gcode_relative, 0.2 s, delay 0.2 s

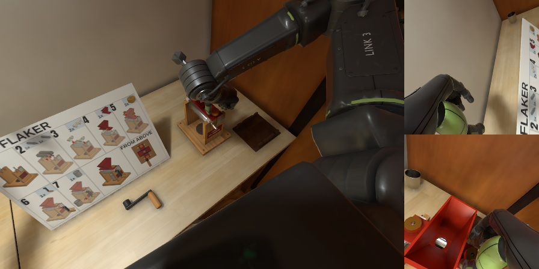R 411 -267 988, 17 2 -98, 14 -99 1, 23, tips 12 18 125, 15 68 125, 7 44 74, -10 40 66, -22 39 59. L 578 283 1130, 1 1 -100, -74 68 0, 25, tips 15 -19 125, 15 -74 125, 7 -43 74, -10 -41 66, -21 -39 60. Base. Head -29 56. Camera 84 -32 1418, 49 -27 -83, -49 -87 0

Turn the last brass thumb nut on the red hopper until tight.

T1 G91 G1 X-15.2 Y0.9 Z0.7 A0.0 B0.0 C0.0 S15.4
T1 M100 (thumb) -2.7 -3.1 0.1
T2 G91 G1 X-0.2 Y0.6 Z0.0 A0.0 B0.0 C0.0 S24.2
